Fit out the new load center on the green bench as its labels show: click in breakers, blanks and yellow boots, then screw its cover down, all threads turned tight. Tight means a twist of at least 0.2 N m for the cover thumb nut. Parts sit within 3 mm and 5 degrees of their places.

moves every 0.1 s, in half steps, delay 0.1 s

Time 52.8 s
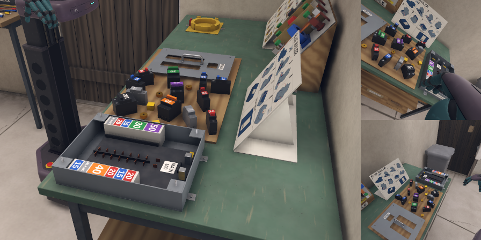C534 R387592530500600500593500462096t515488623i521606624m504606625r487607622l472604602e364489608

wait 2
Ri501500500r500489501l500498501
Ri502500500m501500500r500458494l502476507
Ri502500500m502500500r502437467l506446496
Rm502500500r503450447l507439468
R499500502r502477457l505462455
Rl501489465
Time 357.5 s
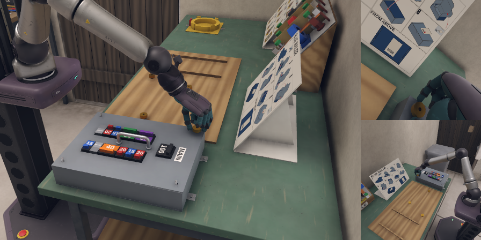C534 R516647453500600500596500472015t511526624i520569625m507544569r490542561l479541556e414551477

Rt495510499i506491499
Rt505513498i497488497
Rt513516498i491484495
Rt516511499
Ri494489496
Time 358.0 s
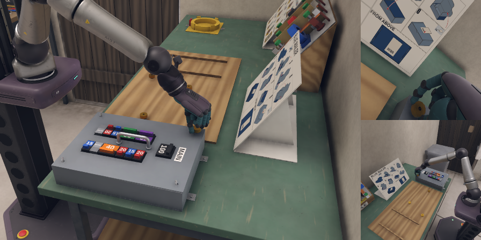C534 R516647453500600500596500472000t500536624i529557624m507544569r490542561l479541556e414551477

Rt516512498i494489495
Rt515514496
Rt514515495i493487494
Rt514516494
Rt513518493i494485493
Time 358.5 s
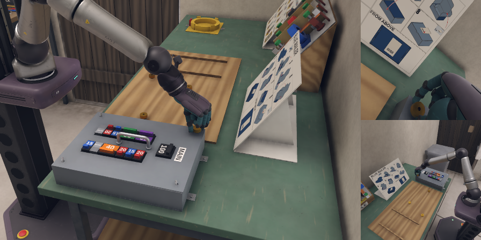C534 R516647453500600500596500472006t507531625i525561625m507544569r490542561l479541556e414551477

Rt512519493
Ri498484494
Rt503501499i497501500
Rt502498499i498503500
Rt501496500i498505500
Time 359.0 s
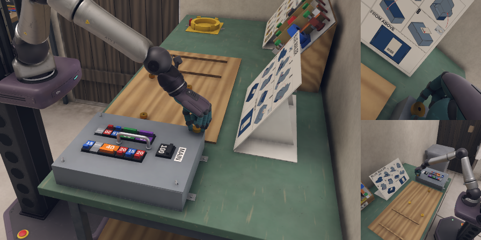C534 R516647453500600500596500473010t515529625i516564625m507544569r490542561l479541556e414551477

Rt499497500i501504500
Rt492499500i507501500
Rt486504500i513497500
Rt485508500i515493500
Rt491509500i509492500
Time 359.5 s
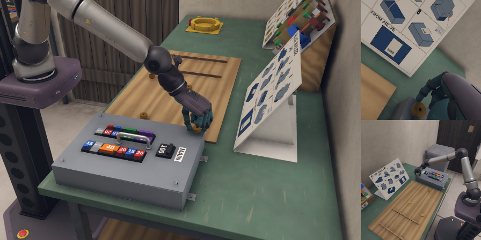C534 R516647454500600500596500473015t507526624i522568625m507544569r490542561l479541556e414551477

Rt501511499i500489498
Rt510515498i493485496
Rt514517497i491484494
Rt516511499i494489496
Rt515511498i494489495
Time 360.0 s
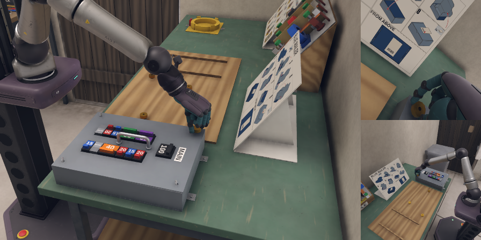C534 R516647453500600500596500472000t501536624i528557625m507544569r490542561l479541556e414551477

Rt516512497
Rt515514496i494488494
Rt515515495i494487494
Rt515516494i494486494
Rt514518493i495485494
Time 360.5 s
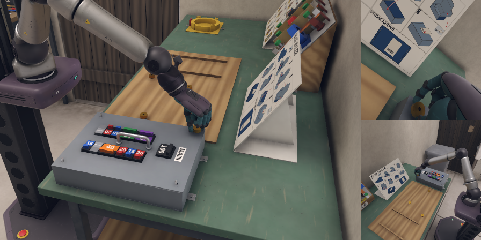C534 R516647453500600500596500472006t506532625i524561625m507544569r490542561l479541556e414551477

Ri496484494
hold
Rt503499500i497502500
Rt502496500i499505500
Rt501496499
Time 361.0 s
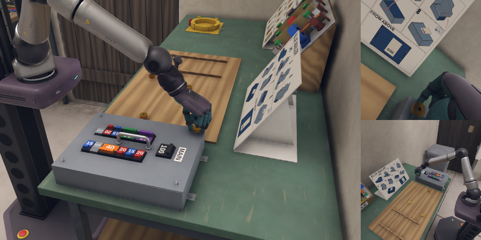C534 R516647453500600500596500473010t515529625i515564625m507544569r490542561l479541556e414551477

Rt495498499i505503499
Rt488502500i511499500
Rt484507500i514494500
Rt487508500i512492500
Rt497510500i504491499
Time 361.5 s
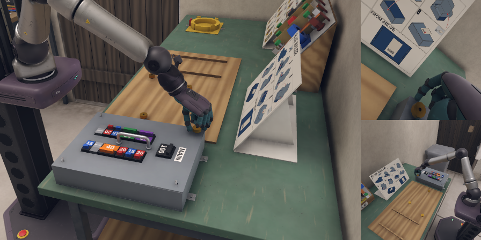C534 R516647454500600500596500473013t504528624i526567625m507544569r490542561l479541556e414551477

Rt507513499i495487497
Rt514516498i491484495
Rt516511499i493488496
Rt515511498
Rt515512497i494488495
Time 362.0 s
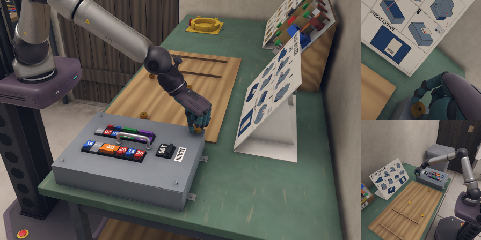C534 R516647453500600500596500472001t502535625i528558625m507544569r490542561l479541556e414551477

Rt515513496i494488494
Rt515515495i493487494
Rt515516494
Ri494485494
Rt514519493
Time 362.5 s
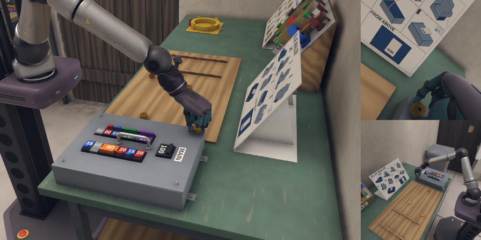C534 R516647453500600500596500473007t507531625i523562625m507544569r490542561l479541556e414551477

hold
Rt505501500i497501500
Rt502498500i497504500
Rt500496499i498505499
Rt497497499i502503499
